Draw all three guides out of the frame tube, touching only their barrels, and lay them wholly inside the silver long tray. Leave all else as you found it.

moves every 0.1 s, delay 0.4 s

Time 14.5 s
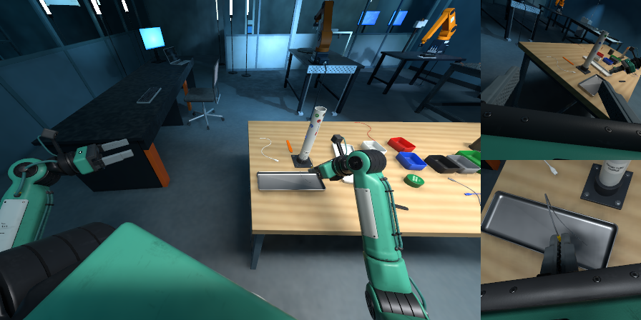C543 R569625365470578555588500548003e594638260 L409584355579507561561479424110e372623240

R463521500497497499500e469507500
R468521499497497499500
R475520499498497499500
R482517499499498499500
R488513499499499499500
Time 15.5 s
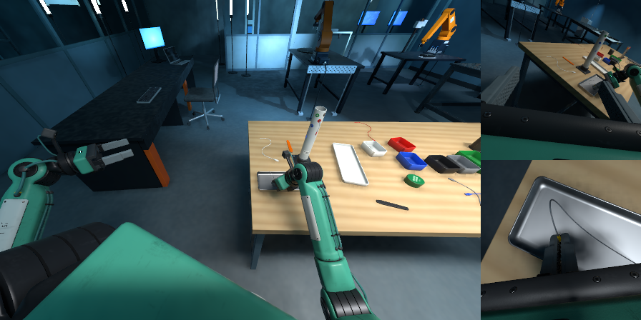C543 R539646365469584545583500556003e570645260 L409584355579507561561479424110e372623240

hold
R501499499500500500534
hold
hold
hold
hold
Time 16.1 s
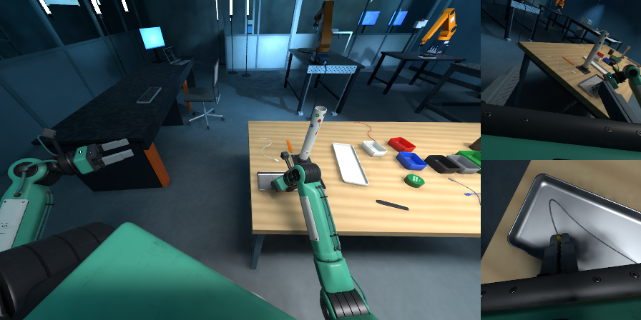C543 R539647365469584545582500557004e570645259 L409584355579507561561479424110e372623240

hold
hold
hold
hold
hold
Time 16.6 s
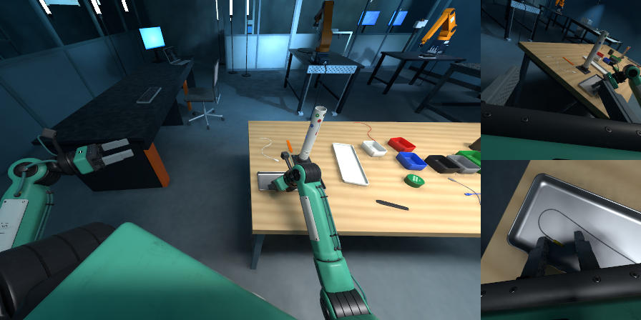C543 R539647365469584545582500557037e570645260 L409584355579507561561479424110e372623240

R500493498
R501486497501500501500
R504476494502500501500
R508471490502500501500e507497502
R515471482503500502500e511501496
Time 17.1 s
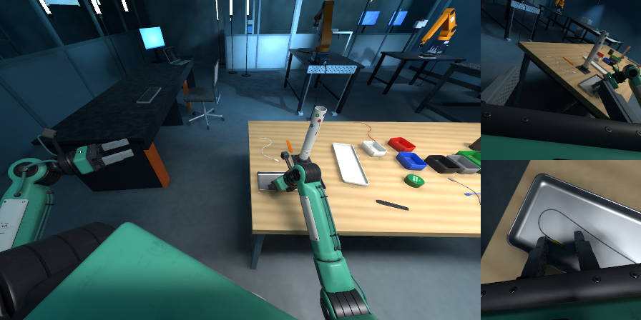C543 R539646365469584545582500557037e570644260 L409584355579507561561479424110e372623240

R522475474504500503500e514506488
R528480467504500503500e516509480
R532484464503500503500
R534486463503500503500
R534487462504499502500
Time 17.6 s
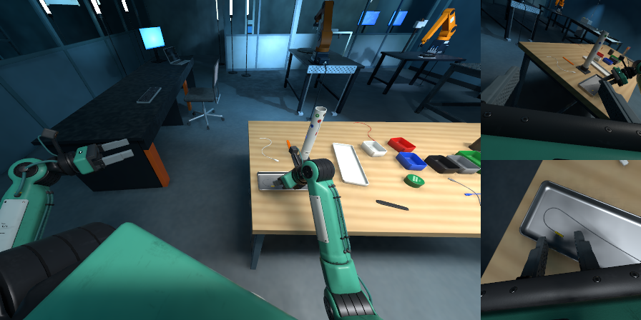C543 R545633358467580549583500556037e574645258 L409584355579507561561479424110e372623240

R534487462504499502500
R534487462504500503500e518506473
R534486462504500503500
R534487462503500503500
R532487464503500502500
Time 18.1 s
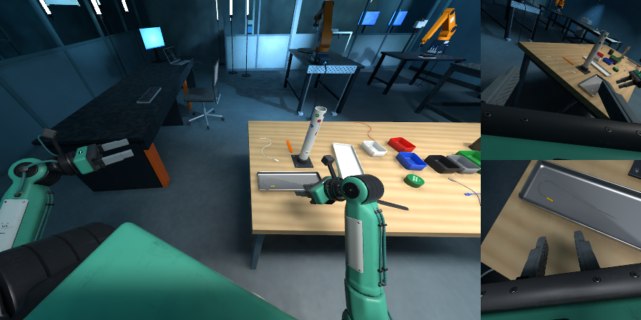C543 R562625339463575555582500557037e583650244 L409584355579507561561479424110e372623240

R529488467503500502500
R522491475502499502500
R515495484502499501500
R507498492
hold
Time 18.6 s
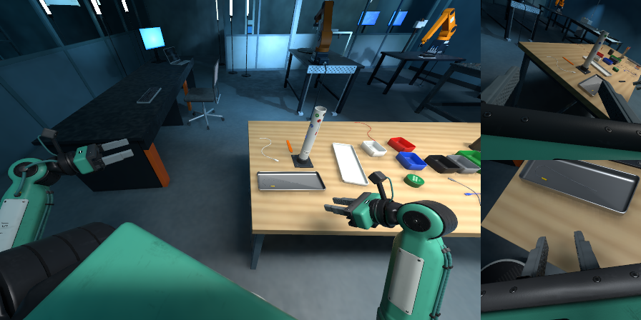C543 R579618321460570560583500556037e590652230 L409584356579507561561479424110e372623240

hold
R501499499
hold
hold
hold
L502498500500500499500
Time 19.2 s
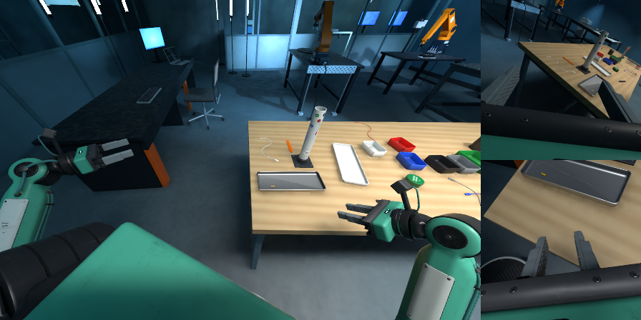C543 R583617316459568560582500557037e592653227 L409584356579507561561479424110e372623241

L505496504501501497500
L508493507501502495500
L511490511501503493500e499502515
L514488514501503490500e498502519
L517486516501504489500e499503523
L519484519501505487500e500504527
L521481523501505486500e500503531
